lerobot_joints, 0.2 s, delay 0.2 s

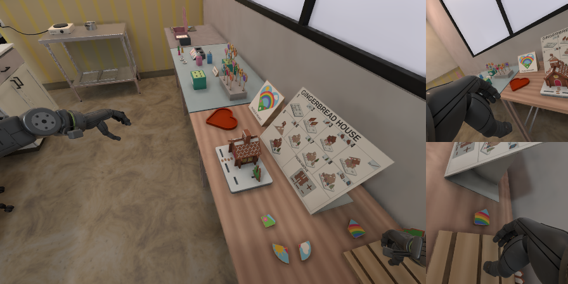R joints 13 97 -64 115 25 -39 79, 310 -496 90, -23 -13 -96, 93 -33 -18, 36, tips 12 15 104, 18 64 105, 3 64 105, -11 64 103, -23 66 92. L joints 81 82 -92 102 114 -24 -12, 541 341 301, 22 -38 -90, -91 25 -32, 45, tips 12 -10 104, 18 -68 106, 4 -68 105, -10 -69 102, -23 -70 92. Torso joints 892. Base. Camera 133 7 703, 69 6 -72, 9 -100 0
{"right_j1.pos": 13.0, "right_j2.pos": 97.1, "right_j3.pos": -64.3, "right_j4.pos": 115.1, "right_j5.pos": 25.0, "right_j6.pos": -39.1, "right_j7.pos": 79.3, "right_grip.pos": 45, "right_thumb_x.pos": 12.2, "right_thumb_y.pos": 14.8, "right_thumb_z.pos": 104.5, "right_index_x.pos": 17.7, "right_index_y.pos": 63.7, "right_index_z.pos": 105.1, "right_middle_x.pos": 2.8, "right_middle_y.pos": 63.9, "right_middle_z.pos": 104.9, "right_ring_x.pos": -10.5, "right_ring_y.pos": 64.2, "right_ring_z.pos": 102.5, "right_little_x.pos": -22.9, "right_little_y.pos": 65.8, "right_little_z.pos": 92.1, "left_j1.pos": 80.8, "left_j2.pos": 82.5, "left_j3.pos": -91.7, "left_j4.pos": 101.6, "left_j5.pos": 113.8, "left_j6.pos": -24.2, "left_j7.pos": -12.2, "left_grip.pos": 56, "left_thumb_x.pos": 12.4, "left_thumb_y.pos": -10.3, "left_thumb_z.pos": 104.5, "left_index_x.pos": 17.9, "left_index_y.pos": -67.9, "left_index_z.pos": 105.7, "left_middle_x.pos": 3.5, "left_middle_y.pos": -67.8, "left_middle_z.pos": 105.5, "left_ring_x.pos": -10.5, "left_ring_y.pos": -68.6, "left_ring_z.pos": 102.0, "left_little_x.pos": -22.8, "left_little_y.pos": -70.3, "left_little_z.pos": 91.6, "t1.pos": 891.6, "forward.pos": 0.0, "left.pos": 0.0, "turn_left.pos": 0.0}

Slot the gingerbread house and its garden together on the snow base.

{"right_j1.pos": 14.3, "right_j2.pos": 98.5, "right_j3.pos": -68.9, "right_j4.pos": 106.0, "right_j5.pos": 24.6, "right_j6.pos": -27.5, "right_j7.pos": 96.2, "right_grip.pos": 45, "right_thumb_x.pos": 12.3, "right_thumb_y.pos": 15.3, "right_thumb_z.pos": 103.7, "right_index_x.pos": 17.6, "right_index_y.pos": 63.7, "right_index_z.pos": 105.0, "right_middle_x.pos": 2.9, "right_middle_y.pos": 63.4, "right_middle_z.pos": 104.8, "right_ring_x.pos": -10.5, "right_ring_y.pos": 64.2, "right_ring_z.pos": 102.5, "right_little_x.pos": -22.9, "right_little_y.pos": 65.9, "right_little_z.pos": 92.1, "left_j1.pos": 80.8, "left_j2.pos": 82.5, "left_j3.pos": -91.7, "left_j4.pos": 101.6, "left_j5.pos": 113.8, "left_j6.pos": -24.2, "left_j7.pos": -12.1, "left_grip.pos": 56, "left_thumb_x.pos": 12.5, "left_thumb_y.pos": -10.4, "left_thumb_z.pos": 104.5, "left_index_x.pos": 17.9, "left_index_y.pos": -67.3, "left_index_z.pos": 105.4, "left_middle_x.pos": 3.6, "left_middle_y.pos": -67.5, "left_middle_z.pos": 105.4, "left_ring_x.pos": -10.6, "left_ring_y.pos": -68.1, "left_ring_z.pos": 102.0, "left_little_x.pos": -22.6, "left_little_y.pos": -70.0, "left_little_z.pos": 91.4, "t1.pos": 891.6, "forward.pos": 0.0, "left.pos": 0.1, "turn_left.pos": 0.0}
